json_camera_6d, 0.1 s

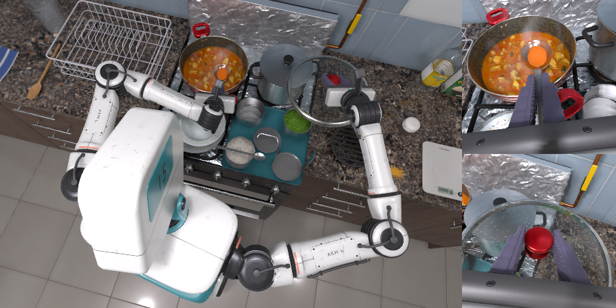R 330 -243 957, -3 -55 83, 100 0 4, 43. L -42 -243 1080, 7 -53 84, 99 11 -1, 10. Base. Camera 1093, 4 -37 -93
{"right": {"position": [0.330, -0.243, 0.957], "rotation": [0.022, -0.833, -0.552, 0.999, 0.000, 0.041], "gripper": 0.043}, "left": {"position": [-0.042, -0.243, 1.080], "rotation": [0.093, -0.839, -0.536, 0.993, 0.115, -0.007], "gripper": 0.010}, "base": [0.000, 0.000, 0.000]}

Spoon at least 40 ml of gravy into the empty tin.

{"right": {"position": [0.330, -0.243, 0.955], "rotation": [0.022, -0.831, -0.555, 0.999, 0.000, 0.040], "gripper": 0.034}, "left": {"position": [-0.032, -0.232, 1.075], "rotation": [0.114, -0.837, -0.536, 0.989, 0.147, -0.020], "gripper": 0.000}, "base": [0.000, 0.000, 0.000]}
